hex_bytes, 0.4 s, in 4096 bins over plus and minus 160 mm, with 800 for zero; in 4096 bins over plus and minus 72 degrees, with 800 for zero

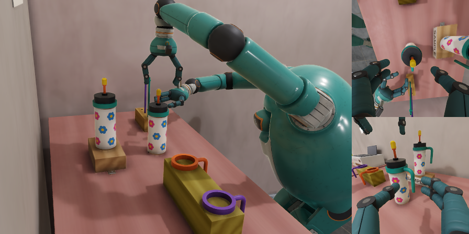R -26 379 1177, -51 11 -85, -86 2 51, 43, tips 0 -31 146, 12 30 147, -12 30 147. L -36 255 1054, -2 100 0, -98 -2 -20, 84, tips 0 51 145, 12 -50 147, -12 -50 147. Base. Camera 527, 2 34 94, 100 -5 0

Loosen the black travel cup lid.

7648638FF800800800B7680080C8018007FA8008007F48007F781D90A80480D75A550800800800800800800800800800800800800
